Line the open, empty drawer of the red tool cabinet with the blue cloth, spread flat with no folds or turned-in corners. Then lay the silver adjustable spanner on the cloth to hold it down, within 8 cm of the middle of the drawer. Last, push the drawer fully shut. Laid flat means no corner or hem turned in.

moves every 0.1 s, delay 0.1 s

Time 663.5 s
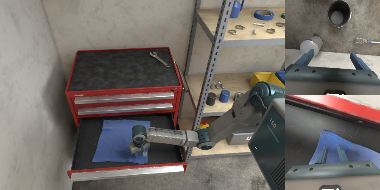C542 R494776417500600501409500459030e584738421 L470731273500600500508500400110e554710280

R525508502499492500500
R534502504500490500500
R536500504500489500500
R527490503
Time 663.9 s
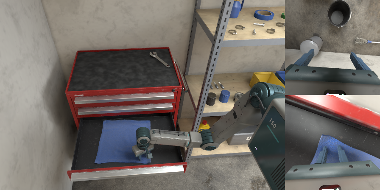C542 R502779417500600500413500451030e593741423 L471731273500600500508500400110e554710280

R514480502
R504479501
hold
hold
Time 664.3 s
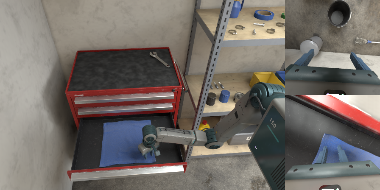C542 R507774418500600500416500446030e595742425 L470731273500600500508500400110e554710280

hold
hold
hold
R492482513500502504500
R483465527500505507500
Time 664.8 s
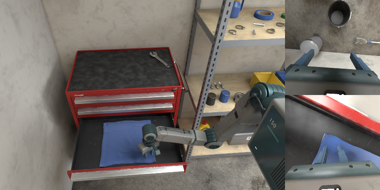C542 R507773418500600500416500446030e594741426 L470731273500600500508500400110e554710280

R475450538499507510500
R473448541499508511503
R473447541499508511500
R473447541499509511500
